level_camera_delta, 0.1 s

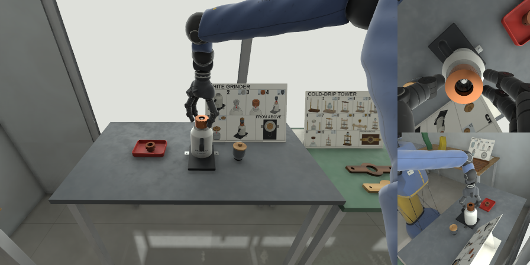R 12 397 718, -1 100 0, -73 -1 69, 63, tips 0 -43 176, 15 42 178, -15 42 178. Base. Camera 585, 0 54 84, 100 0 0

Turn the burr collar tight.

R501500500500450499501t500500500i500500500m500501500 B500500500
